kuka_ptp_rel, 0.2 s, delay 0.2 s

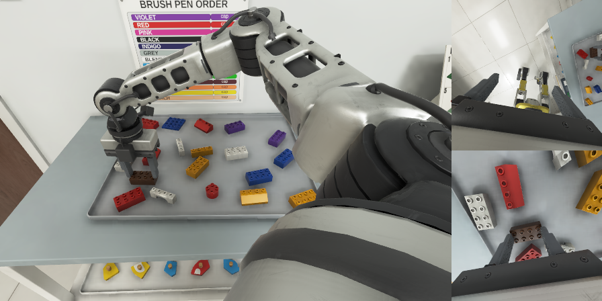R joints 99 43 -118 86 -81 69 95, 497 -253 36, 0 0 -100, -82 -57 0, 57. L joints 152 31 -121 93 -40 97 -130, 374 153 388, 0 0 -100, 0 -100 0, 110. Torso joints 343. Base. Head -53 41. Camera 91 -68 445, 46 -61 -65, -80 -60 0

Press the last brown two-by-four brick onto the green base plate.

R: PTP_REL {A1 3.74, A2 7.24, A3 -0.05, A4 5.60, A5 -0.64, A6 2.95, A7 -2.76}
R: GRIP(44.2)
